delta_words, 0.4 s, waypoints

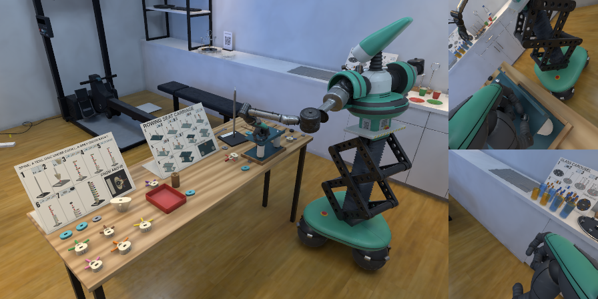R 883 771 2270, -32 94 13, 36 -1 93, 34, tips 16 13 110, 15 80 110, 6 44 74, -10 40 66, -21 39 60. L 208 818 1540, 0 100 0, -87 0 -49, 6, tips 18 -32 106, 18 -62 106, 6 -43 72, -10 -40 64, -21 -39 59. Base. Camera 940, 0 49 87, 100 -1 0

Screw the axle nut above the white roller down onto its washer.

R right 0 open 1t500500500i500500500m500500500r500500499l500500499 L near 2 ccw 48 close 4t500497500i500503501m500500501r500500501l500500500
